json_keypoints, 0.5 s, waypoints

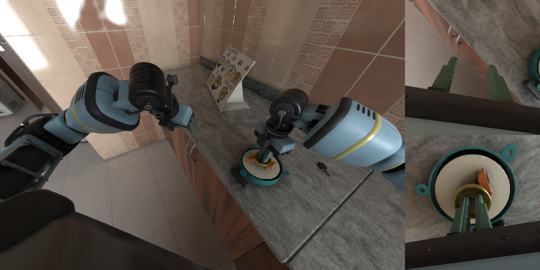R 536 -93 62, 0 0 -100, -79 -61 0, 9. L 513 191 153, 51 -8 -86, -13 -99 1, 49. Base. Head 17 43. Camera 188 25 447, 70 22 -68, 30 -95 0
{"right": {"points": [536.1, -93.1, 182.0, 547.4, -84.4, 61.9, 524.2, -102.4, 62.0]}, "left": {"points": [451.5, 200.2, 255.7, 508.4, 156.9, 153.4, 517.6, 225.2, 152.7]}, "base": [0.0, 0.0, 0.000], "head": [0.302, 0.749]}

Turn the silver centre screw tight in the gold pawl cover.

{"right": {"points": [536.6, -93.0, 182.0, 553.9, -79.6, 61.9, 518.8, -106.8, 62.0]}, "left": {"points": [452.0, 200.3, 255.7, 508.9, 157.0, 153.3, 518.0, 225.2, 152.7]}, "base": [0.1, 0.0, 0.000], "head": [0.304, 0.751]}
